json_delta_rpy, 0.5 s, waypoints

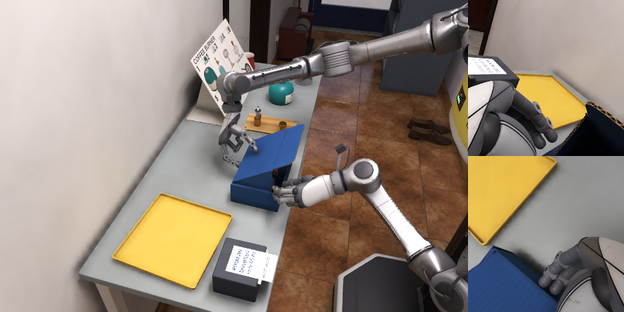R 666 -39 94, -75 33 -58, 66 29 -69, 57, tips 13 15 134, 26 87 135, 7 88 135, -11 44 68. L 532 82 102, 74 -42 -52, -49 -87 0, 25, tips 15 -30 134, 25 -70 136, 7 -72 136, -11 -43 71. Base. Camera 480 854 875, 19 -74 -65, -97 -24 0

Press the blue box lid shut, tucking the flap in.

{"right": {"position": {"x": -0.1, "y": 0.3, "z": -0.7}, "rotation": {"roll": 0.1, "pitch": -0.1, "yaw": 0.0}, "grip": 0.59, "thumb": {"thumb_x": -1.0, "thumb_y": -2.3, "thumb_z": 0.0}, "index": {"index_x": 0.0, "index_y": 2.0, "index_z": 0.0}, "middle": {"middle_x": 0.0, "middle_y": 1.3, "middle_z": 0.1}, "ring": {"ring_x": 0.0, "ring_y": 1.0, "ring_z": -0.9}}, "left": {"position": {"x": -53.2, "y": -3.7, "z": 32.6}, "rotation": {"roll": 4.5, "pitch": 10.8, "yaw": -14.3}, "grip": 0.13, "thumb": {"thumb_x": 1.2, "thumb_y": -5.4, "thumb_z": 0.0}, "index": {"index_x": 0.0, "index_y": 7.1, "index_z": -0.5}, "middle": {"middle_x": 0.0, "middle_y": 7.9, "middle_z": -0.7}, "ring": {"ring_x": 0.0, "ring_y": 0.0, "ring_z": 0.1}}, "base": {"forward": 0.1, "left": -0.2, "turn_left": 0.0}}
